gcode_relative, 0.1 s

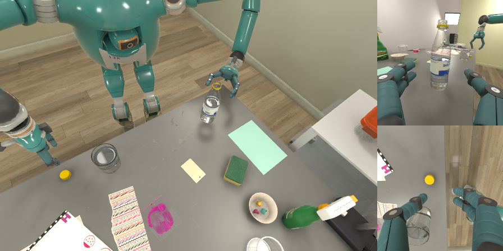R 558 -279 106, 0 -1 -100, -96 -29 1, 50, tips 0 -34 146, 12 33 147, -12 34 147. L 421 355 107, 72 -69 1, -69 -72 1, 95, tips 0 56 145, 12 -56 146, -12 -56 146. Camera 910 -1 690, -49 24 -84, 31 95 9

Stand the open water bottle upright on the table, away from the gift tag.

T1 G91 G1 X0.0 Y0.0 Z0.0 A0.0 B0.0 C0.0 S50.4
T2 G91 G1 X-1.3 Y1.4 Z0.6 A0.0 B0.0 C0.0 S96.0
